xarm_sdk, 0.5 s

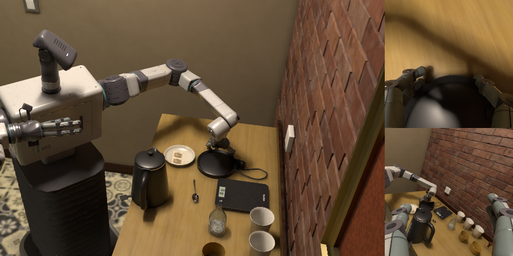R 391 -58 503, 15 99 -7, 90 -11 43, 126, tips 0 -75 146, 12 74 147, -12 74 147. L 330 658 22, -25 40 -88, 89 44 -6, 82, tips 0 51 146, 12 -46 147, -12 -50 147. Camera 1429 -423 1286, -62 51 -60, 60 80 5
right.set_servo_cartesian([390.8, -57.6, 503.1, 99.8, -64.4, 162.2])
right.set_gripper_position(850)
right.move_thumb(0.0, -74.9, 145.6)
right.move_index(11.5, 73.6, 146.7)
right.move_middle(-11.5, 73.6, 146.7)
left.set_servo_cartesian([330.3, 658.0, 22.5, -176.4, -27.8, 114.8])
left.set_gripper_position(552)
left.move_thumb(0.0, 51.1, 145.6)
left.move_index(11.5, -46.2, 146.8)
left.move_middle(-11.5, -49.7, 146.7)

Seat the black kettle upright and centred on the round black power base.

right.set_servo_cartesian([391.0, -57.9, 503.1, 99.6, -64.4, 162.4])
left.set_servo_cartesian([330.0, 662.1, 60.8, -177.5, -28.2, 109.8])
left.set_gripper_position(249)
left.move_thumb(0.0, 34.5, 143.5)
left.move_index(11.5, -27.0, 144.8)
left.move_middle(-11.5, -37.5, 145.3)
